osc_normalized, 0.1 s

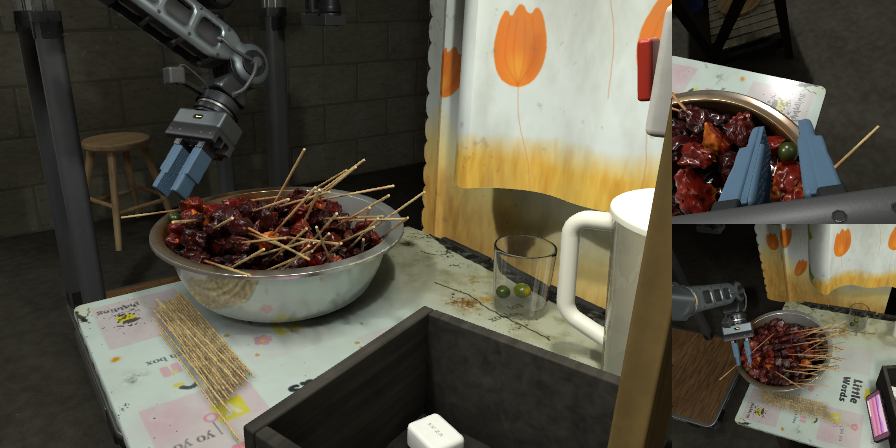R 658 -193 152, 33 -66 -67, -90 -44 -1, 26. Camera 1474 -416 393, -80 49 -35, 52 85 -1

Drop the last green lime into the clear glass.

[0.014, -0.014, -0.052, 0.000, 0.000, 0.000, 0.44]
